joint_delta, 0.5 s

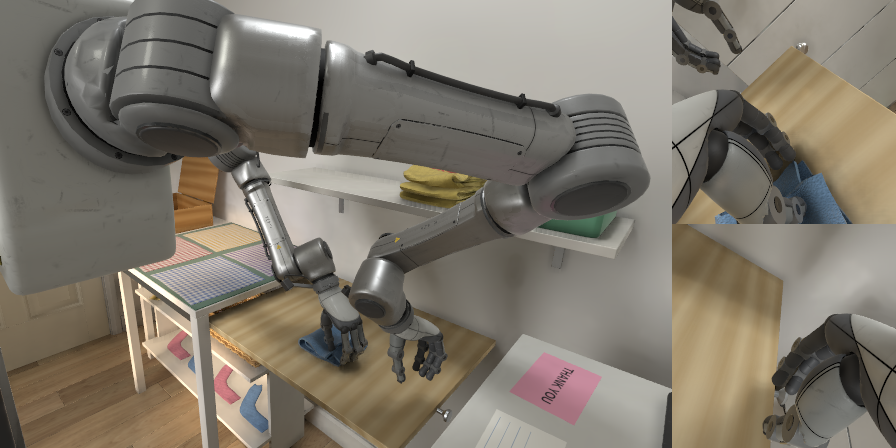R joints 68 53 -107 116 -158 69 -60, 497 -238 816, 0 0 -100, 97 -26 0, 30, tips 15 27 135, 25 74 135, 6 74 135, -12 74 132. L joints 73 24 -125 86 22 1 45, 507 -40 752, 4 1 -100, 9 100 1, 37, tips 14 -22 134, 25 -75 135, 7 -75 135, -12 -76 132. Torso joints 817. Base. Camera -69 -563 1299, 70 66 -29, 69 -72 2

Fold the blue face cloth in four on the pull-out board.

R500500500501500500500501t500500499i500500500m500500500r500500500 L523512502532502489510507t499504501i500497500m500498500r500498500 B500500500
